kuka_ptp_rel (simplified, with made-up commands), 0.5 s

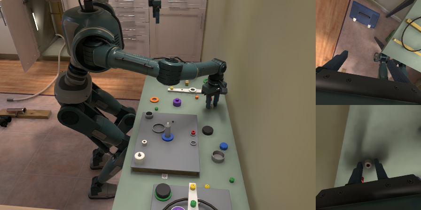R joints 86 35 -103 71 -88 75 -74, 560 -240 19, 0 0 -100, -94 -34 0, 33. L joints -17 114 26 106 113 -90 25, 387 402 249, 0 0 -100, 0 -100 0, 110. Torso joints 273. Base. Camera 145 -1172 741, 13 80 -59, 99 -16 0

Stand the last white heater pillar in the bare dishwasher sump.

R: PTP_REL {A1 0.40, A2 0.56, A3 0.04, A4 0.86, A5 0.03, A6 0.33, A7 0.25}
R: GRIP(12.0)
